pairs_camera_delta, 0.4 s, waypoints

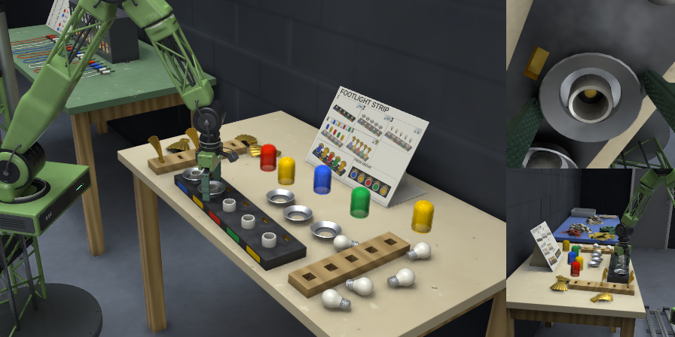R -129 63 1929, 0 90 44, -24 43 -87, 101. Base. Camera 959, 0 -90 -44

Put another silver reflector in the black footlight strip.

position x=+0 y=-6 z=-3 grip=+3 | base forward=+0 left=+0 turn_left=+0.0
